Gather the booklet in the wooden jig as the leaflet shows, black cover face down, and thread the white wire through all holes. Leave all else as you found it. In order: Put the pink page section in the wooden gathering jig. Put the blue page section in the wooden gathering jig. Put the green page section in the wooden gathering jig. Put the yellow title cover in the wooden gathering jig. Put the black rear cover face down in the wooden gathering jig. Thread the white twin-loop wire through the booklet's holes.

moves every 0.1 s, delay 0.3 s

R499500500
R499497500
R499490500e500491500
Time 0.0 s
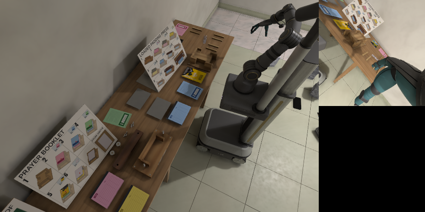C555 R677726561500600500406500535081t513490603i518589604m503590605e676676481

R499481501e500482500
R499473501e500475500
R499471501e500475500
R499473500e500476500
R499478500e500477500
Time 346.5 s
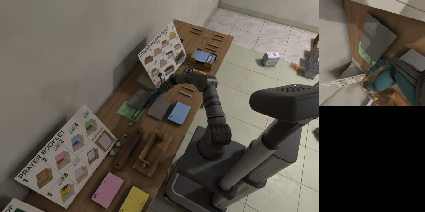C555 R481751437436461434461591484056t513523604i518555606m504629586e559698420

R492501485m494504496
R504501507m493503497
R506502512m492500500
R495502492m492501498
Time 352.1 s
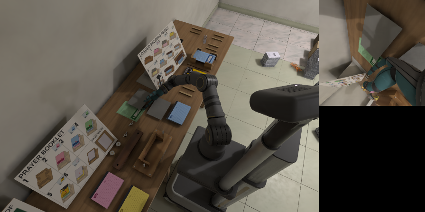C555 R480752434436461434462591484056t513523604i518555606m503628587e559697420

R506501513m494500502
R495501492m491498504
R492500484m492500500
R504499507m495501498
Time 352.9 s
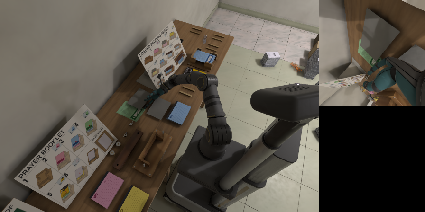C555 R481752436435462434462591485056t513523604i518555606m500628587e559697420

R505502512m509505492
R494502492m508505492
R491501485m503505492
R503501507m495506492
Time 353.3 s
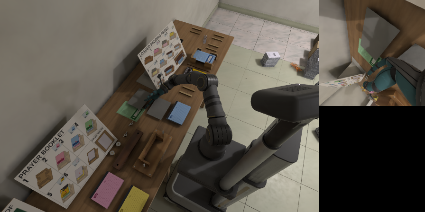C555 R481751435435462434462591485057t513523604i518555606m503629586e559697420

R508501515m486506492
R496501494m485505492
R492501485m485504492
R504501507m486504491
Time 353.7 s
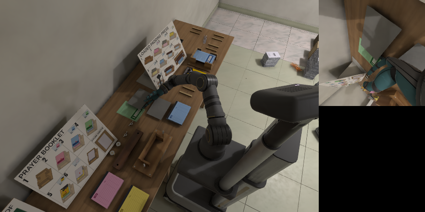C555 R480751436436461434462591484057t513523604i518555606m511629585e559697420

R507503512m489502494
R496502492m495502496e503500500
R492501484m508505496
R504501507m515501501
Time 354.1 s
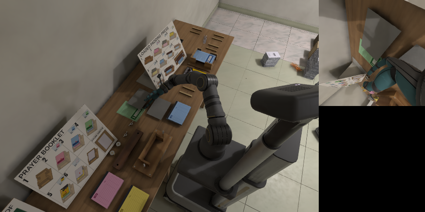C555 R480751436435462434461591485056t513523604i518555606m498629584e559697420

R505502512m515497505
R493502492m515496504
R491499484m509498502
R504499507m498502499
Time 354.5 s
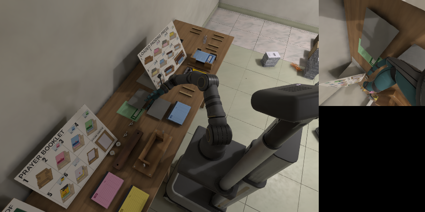C555 R481751436435462434462591485056t513523604i518555606m500629585e560697420

R510500517m492503498
R497501494m491502498
R491500483
R503499506m495505493
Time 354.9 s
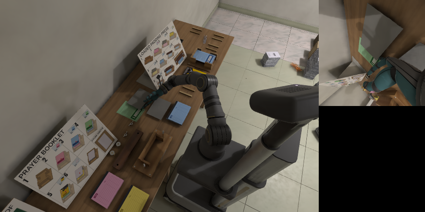C555 R479752434436461434462591484055t513523604i518555606m514626588e560697420

R506500513m493506492
R495500492m493506492
R492501484
R504501506m498505492
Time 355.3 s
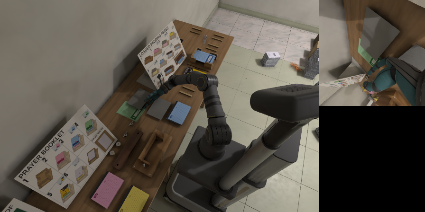C555 R481752436435462434462591485056t513523604i518555606m505628587e560697420

R512503523m498505492
R511502522m500505492
Rm503506492
Rm506506492
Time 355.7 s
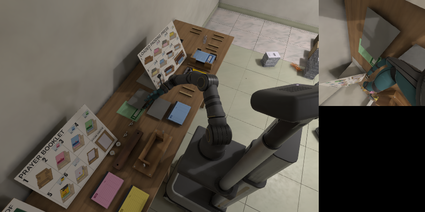C555 R481751436436462434462591485057t513523604i518555606m502629586e560697420

Rm507505492
Rm508505492
R494501491m506505492
R484501471m501504494
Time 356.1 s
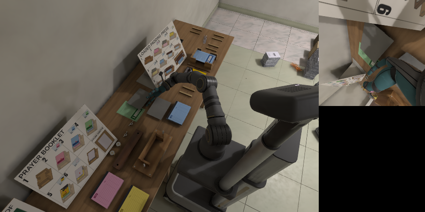C555 R483751441436461434461591483057t513523604i518555606m502629586e560700421

R486501475m495503496
R503501504m488502498
R507502514m485500500
R496501493m485497503
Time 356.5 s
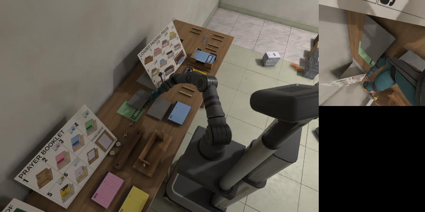C555 R482751440436461434461591484057t513523604i518555606m510630584e560698420

R492501484m489496503
R504500506m497497504
R505501511m504498504
R494500491m510500501
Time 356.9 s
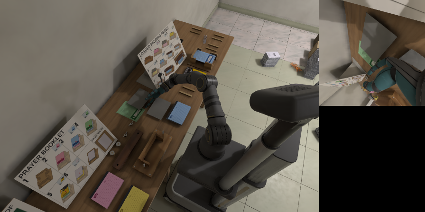C555 R481752437436461434461591484056t513523604i518555606m497627586e560698420

R491499484m508502498
R503499506m504504495
R509500517m501505494
R497501494m500505494
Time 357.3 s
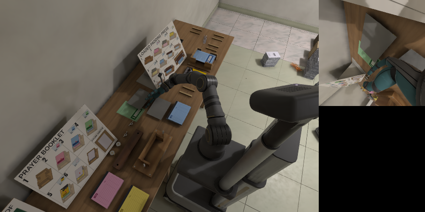C555 R481752437435462434462591484055t513523604i518555606m500625590e560698420

R491500484
R503499506m499505493
R506501513m497506492
R495501492m496505492
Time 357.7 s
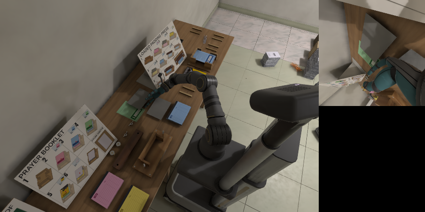C555 R482752439436461434462591484056t513523604i518555606m504628588e559698420

R492501484
R504501506m497505492
R506502512m496503494
R495502492m496503496
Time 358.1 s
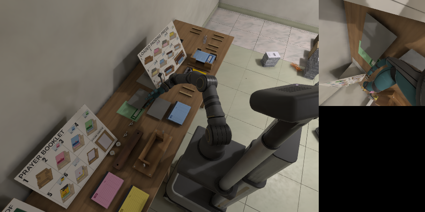C555 R481751438436461434462591484056t513523604i518555606m504629586e559698420

R492501485m499503498
R504501507m501498504
R505502512m502496506
R494501492m502498503
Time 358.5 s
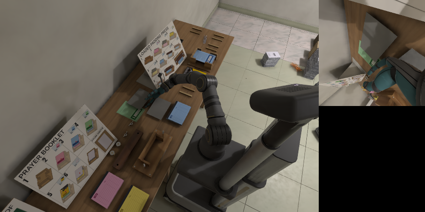C555 R481752437436461434461591484056t513523604i518555606m502628584e559698420

R491499483m501501499
R504499506m500502497
R509500517m499502497
R497500494m499503496
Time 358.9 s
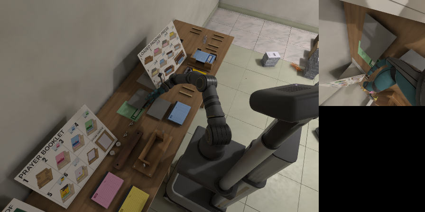C555 R481752437435461434462591484055t513523604i518555606m504627589e559698420

R491499483m500504495
R503499506m500504495
R509500517m500504495
R496501494m500506492e503499500
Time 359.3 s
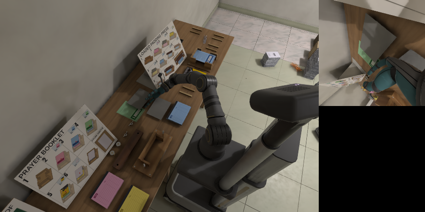C555 R481752437436461434462591484055t513523604i518555606m504627589e559698420

R491500483
R504500506
R506502513m497505492
R495502493m495505492
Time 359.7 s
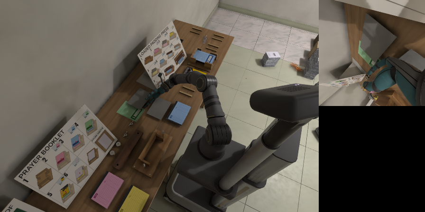C555 R482752439436461434462591484056t513523604i518555606m504628587e560698420

R492501485m495505492
R504501506
R507503513m494505492
R496502492m495505492
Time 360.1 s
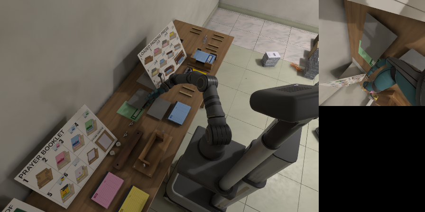C555 R481751437436461434461591484057t513523604i518555606m504629586e560698420

R492501485m499506492
R503501506m503506492
R506503513m505505492
R495502492m506505492
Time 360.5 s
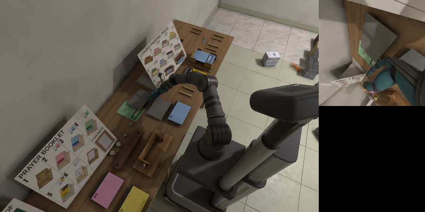C555 R481751437436461434461591484056t513523604i518555606m500629586e560698420

R492501485m506505492
R503501507
R513502525m497506492
R512502522m491505492
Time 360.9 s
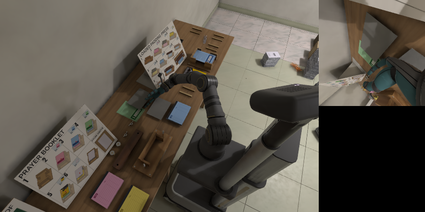C555 R481751438436461434462591484056t513523604i518555606m504629586e560698420

Rm487505492
Rm486505492
R501502501m488504492
Rm493505492
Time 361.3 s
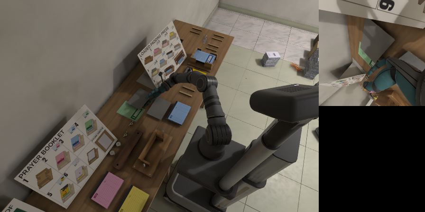C555 R483751440436461434462591484057t513523604i518555606m507630585e560700421

R495502490m501505492
R484501471m509505493
R486501474m515505492
R502501504m515504493
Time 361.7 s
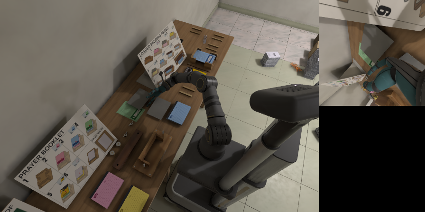C555 R483751441436461434461591484056t513523604i518555606m496629585e560700421

R506502513m513502497
R494502493m506497504
R492501485m494495508
R504500507m485495508
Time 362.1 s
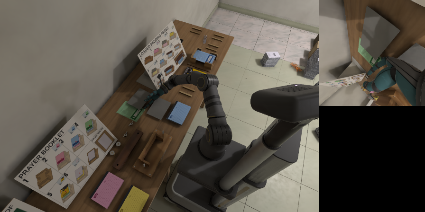C555 R481751436435462434462591484057t513523604i518555606m509630583e560697420

R508500515m485497505
R496500492m485499500
R491499483m497502497
R504499507m503505494
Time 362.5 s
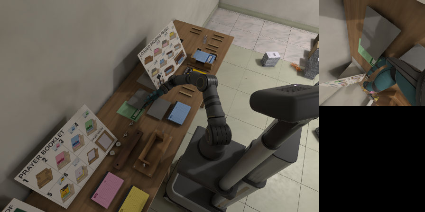C555 R480752436435462434462591484055t513523604i518555606m510627588e560697420

R509500517m505506493
R496500494m503505494
R491500483m502504495
R503499506
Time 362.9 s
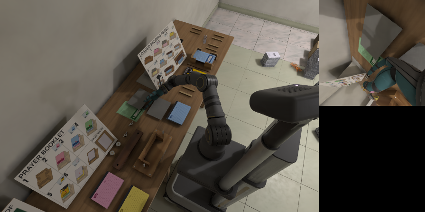C555 R480752436436461434462591484055t513523604i518555606m500625590e560697420

R506501513m499506492
R495501492m497506492
R492500484
R504501506m497505492
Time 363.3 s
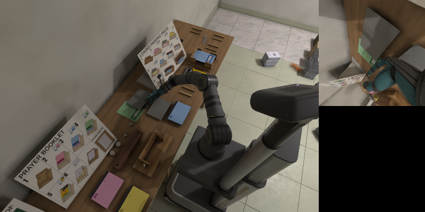C555 R480752435435462434462591485056t513523604i518555606m505628586e560697420

R506502513m495505492
R495502492m495505492
R492501484m497505492
R504501506m499505492
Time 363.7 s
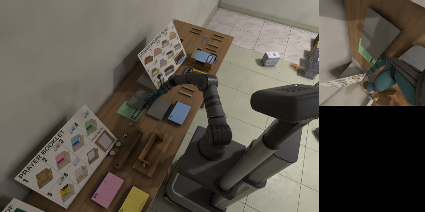C555 R480751436436462434462591485057t513523604i518555606m504630585e560697420

R506502513m499506492
R495502493m500506492
R492501485m503505492
R503502506m504505492
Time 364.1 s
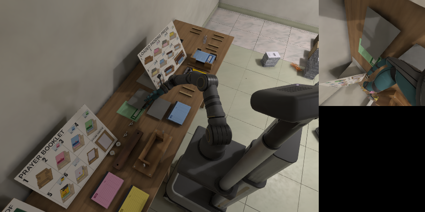C555 R481751436436462434462591485056t513523604i518555606m503629586e560697420

R506502513m502505492
R495502492m499503495
R492501484m497504496
R503501506m494503497
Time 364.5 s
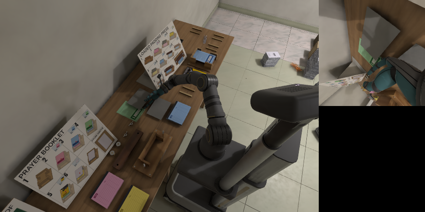C555 R481751436436462434462591484057t513523604i518555606m505630584e559697420

R506502513m491500501
R495502493m489500499
R492500484m493501498
R504500506m498503496
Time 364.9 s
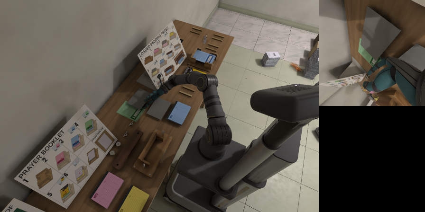C555 R480751436436462434462591485057t513523604i518555606m505629585e559697420

R506502511m503502497
R495501492m507503497
R492500484m512504495
R503500507m511504494
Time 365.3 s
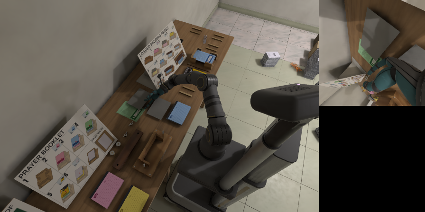C555 R481751436435462434462591485056t513523604i518555606m499628586e559697420

R506502514m507503494
R495501493m499505492e503499500
R491500484m490506492
R504500506m485506492
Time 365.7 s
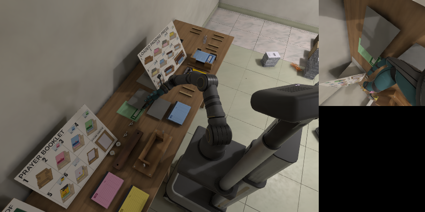C555 R480751435435462434462591485057t513523604i518555606m508629585e559697420

R508502515m484505492
R497502493m485504492
R492501485m489504492
R504501507m495505492
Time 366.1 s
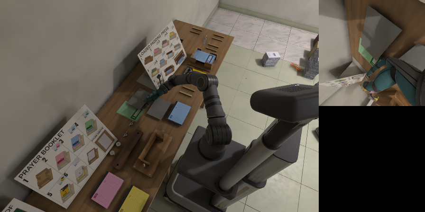C555 R480751436436461434461591484057t513523604i518555606m507630585e560697420

R512503523m501506492
R512502521m508506492
R506502510m515506492
Rm515505492
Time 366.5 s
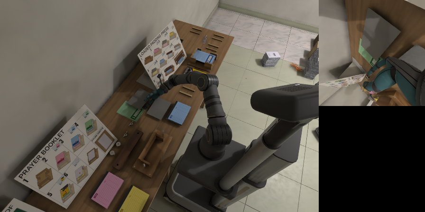C555 R480751436436462434461591485056t513523604i518555606m496629586e560697420

Rm515504492
Rm509505492
R494501490m499506492
R484500471m487506492
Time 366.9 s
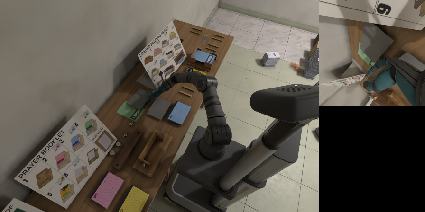C555 R483751441436461434461591483056t513523604i518555606m505629586e560700421

R486501475m485506492
R503501505m485505492
R508502514m485502495
R497502493m485501497
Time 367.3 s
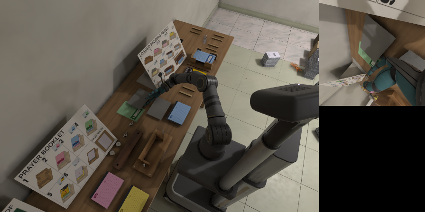C555 R481751438436461434461591484057t513523604i518555606m513630584e560698420

R492501485m490501497
R504501507m498500502
R505502511m506497506
R495501491m514496506
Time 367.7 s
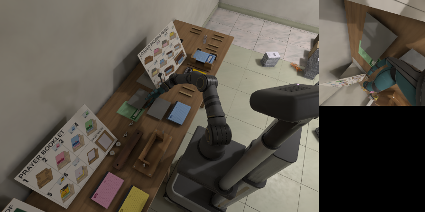C555 R481751437436461434461591484056t513523604i518555606m497628585e560698420

R492500484m515499501
R504499507m506502497
R509500517m498504496
R496500494m495503497
